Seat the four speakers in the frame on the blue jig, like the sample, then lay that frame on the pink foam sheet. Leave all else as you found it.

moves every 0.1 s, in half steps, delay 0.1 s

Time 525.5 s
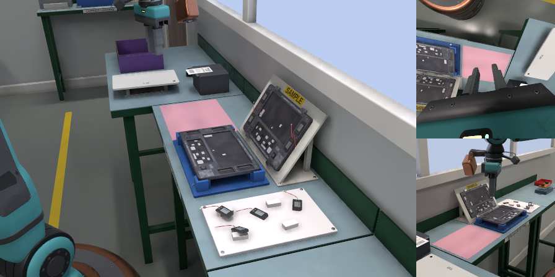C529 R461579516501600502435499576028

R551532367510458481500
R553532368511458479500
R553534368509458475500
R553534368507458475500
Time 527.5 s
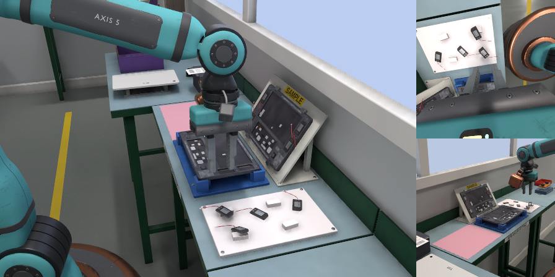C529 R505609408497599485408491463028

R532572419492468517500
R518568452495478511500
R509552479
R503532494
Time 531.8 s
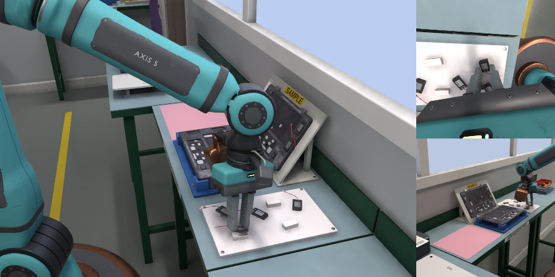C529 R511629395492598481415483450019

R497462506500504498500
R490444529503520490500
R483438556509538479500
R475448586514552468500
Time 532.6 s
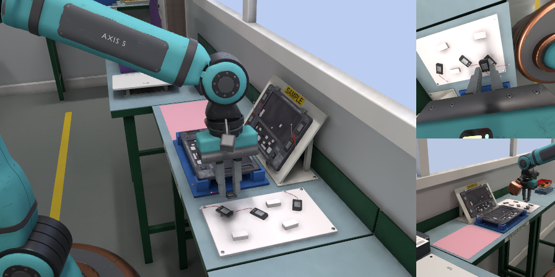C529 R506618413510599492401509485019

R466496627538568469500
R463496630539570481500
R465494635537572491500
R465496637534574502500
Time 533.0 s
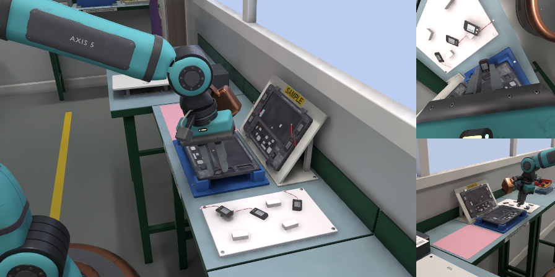C529 R501618433526597504407524526019

R465496637529576510500
R463496636524576515500
R463496636520576517500
R463496636521574513500
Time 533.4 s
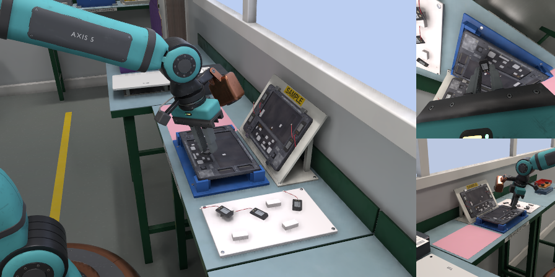C529 R496617452525597508422515561019

R465498635521574509500
R466500629522570503500
R467504619522564501500
R474514594518548498500
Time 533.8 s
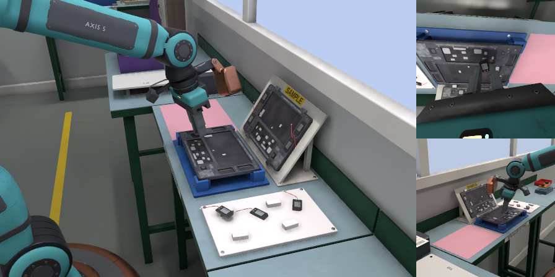C529 R490617476523597509457502590019

R482522564514530500500
R490522535508514499500
R494516515
hold
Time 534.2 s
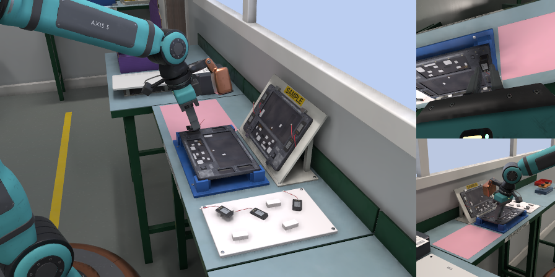C529 R487620487525596512474495596019

R498502500
hold
hold
hold
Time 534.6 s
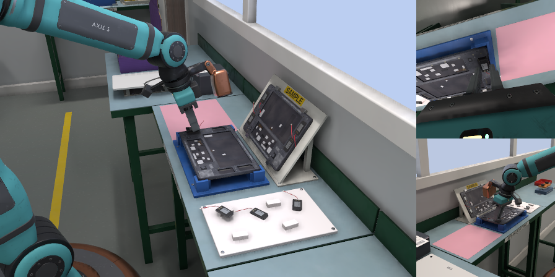C529 R487621487526596512474495596019

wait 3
R500504498
R500510496
R499512496
R499508496
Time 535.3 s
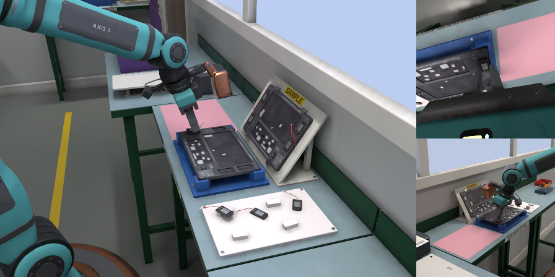C529 R487623487525596512474495596019

R500504498500502500500
R502500498
R502500496
R502500496498500500500
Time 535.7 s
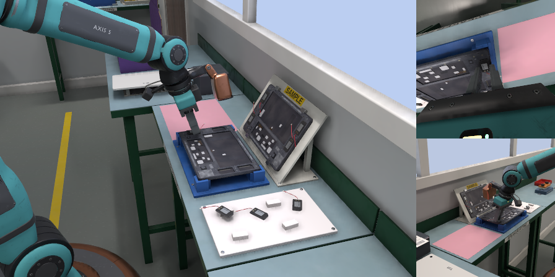C529 R488623487525596512475495597019

R500502496495500495500
R500502498491500493500
hold
R498498500495500495500
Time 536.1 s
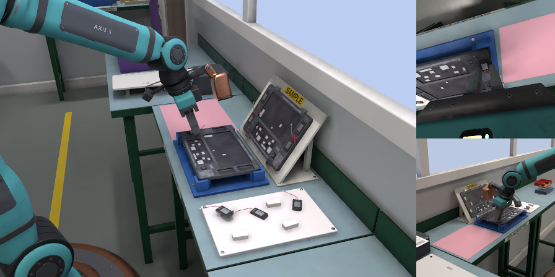C529 R488624486528596508474499597019

R498498500
hold
hold
hold
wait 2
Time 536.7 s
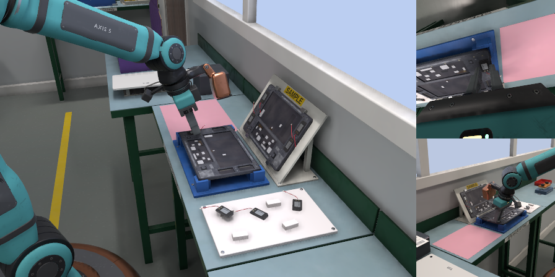C529 R488624486529595507474500597019

R500498498
hold
hold
R498498498500500500510
R498498498500500500505
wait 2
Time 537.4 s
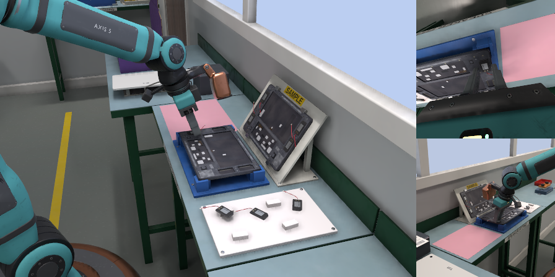C529 R488624486529595508474500597024

R501488494
R503472488
R514462466502508500504
R529462433504520502500
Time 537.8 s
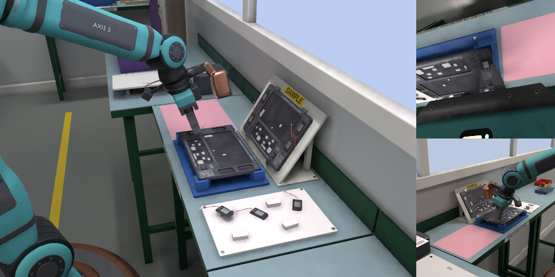C529 R489621485529595507475500597028

R545474401507534505500
R554486378511542507500
R557496368515546506500
R557500364518546504500
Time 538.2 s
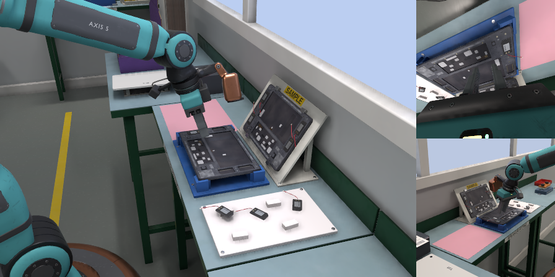C529 R496618468527596508495494600028

R560502362516548502500
R560502360512548500500
R562502361504550499500
R562502359496552500500
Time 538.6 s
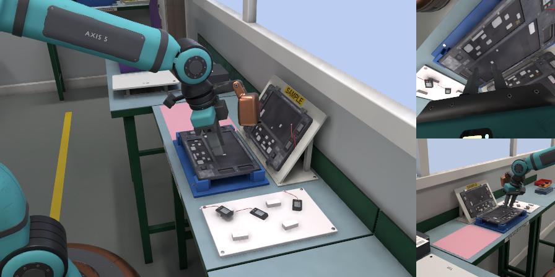C529 R506618446528596508521485597028

R564502357486554502500
R565502355479556503500
R562506357475556503500
R560510362478552501500
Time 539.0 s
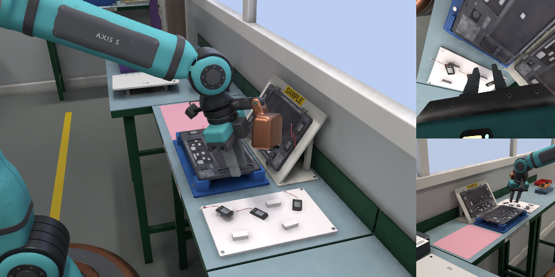C529 R516619423526596493549493587028

R551516383482544500500
R537526414488530499500
R521528448492518499500
R509522475
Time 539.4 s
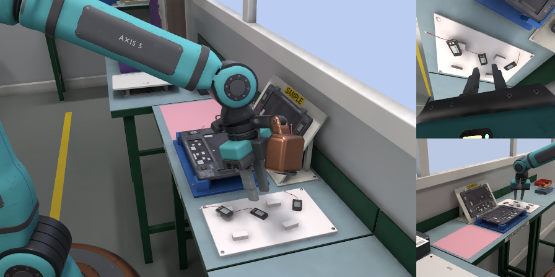C529 R523623408523595481565499576028

hold
R500504498
hold
hold
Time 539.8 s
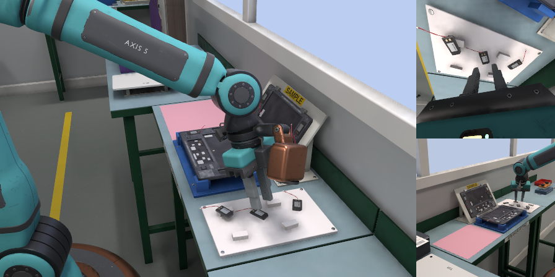C529 R524624406523595479566500575028

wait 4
R498508502
R496518501
R496528501
R498530502
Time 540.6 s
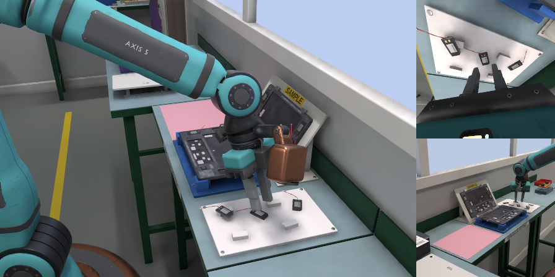C529 R524626407523595479566500575028

R498526502
R498520502
R498510500500498500500
hold
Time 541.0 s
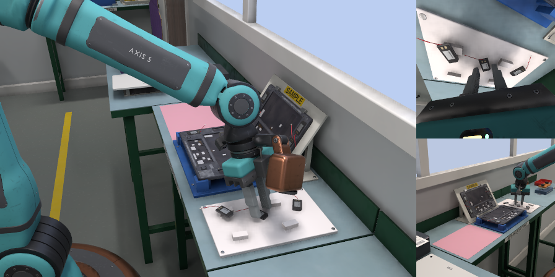C529 R524631407523595479566500575028

hold
hold
hold
R498498500500500500488
hold
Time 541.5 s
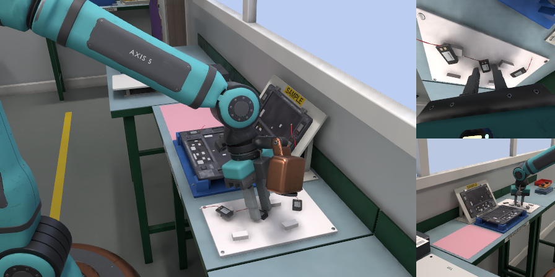C529 R524631407523595479566500575027

hold
R498498500500500500495
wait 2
R500478502500498500500
R499458506502492500500
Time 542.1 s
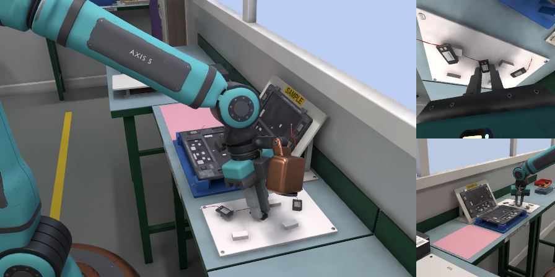C529 R524631407523595479566500575019

R497438524508472499500
R493432543512448498500
R489442569515428494500
R487456589513416494500
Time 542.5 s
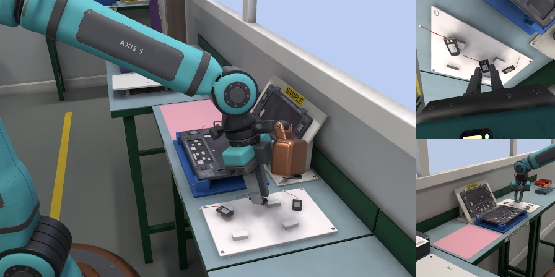C529 R523621412527596490547496588019

R487472603502412496500
R486484609490410497500
R486492609480414496500
R485500603481418494500
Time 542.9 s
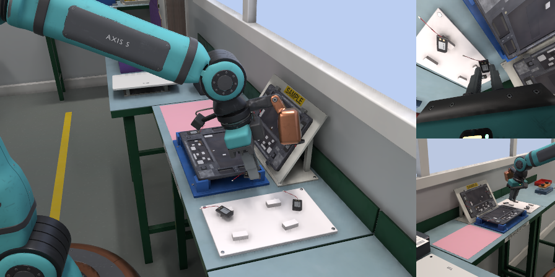C529 R521618429531595501500498600019

R487512585487438492500
R490522561493458495500
R494524535499478496500
R496518518
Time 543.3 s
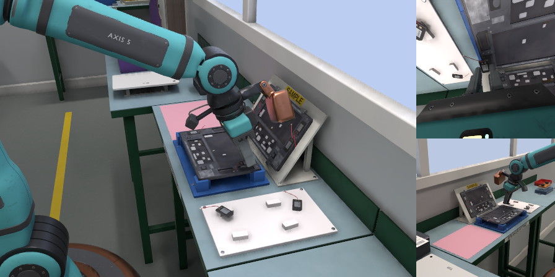C529 R520620440533594504473505596019

hold
hold
hold
hold
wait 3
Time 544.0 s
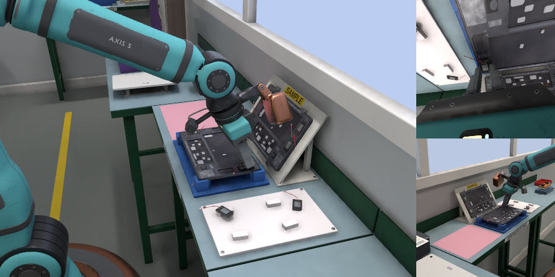C529 R520622441534594505471505595019

R498502498
R500506498
R500508498
R500506500
R496502501
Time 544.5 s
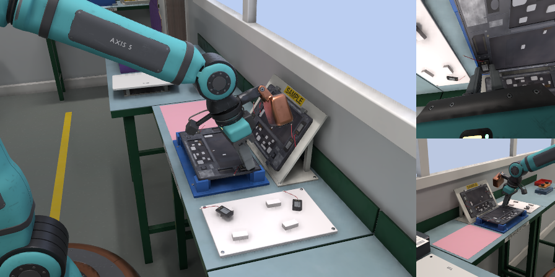C529 R520623441534594505471505595019

R494500501
R494500503
hold
R496500501503500504500
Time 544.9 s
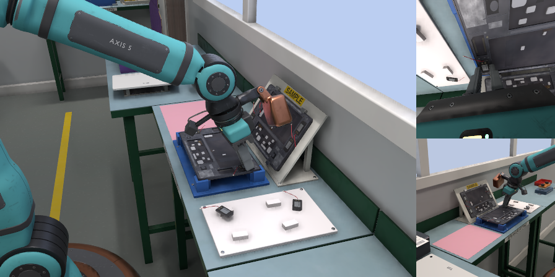C529 R519623441534594505471505595019

R498500500507500509500
R498500498509500509500
hold
hold
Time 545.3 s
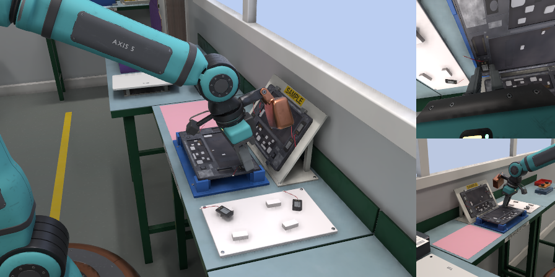C529 R519624441530595509471500596019

hold
hold
R498498500500500500510
R498498500500500500505
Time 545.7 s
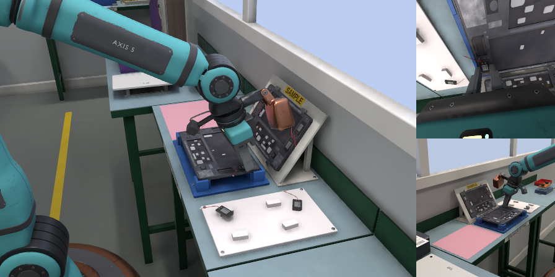C529 R519624441530595509471500596028

hold
hold
R500490498
R505474495500498500500
R516464482496484500504
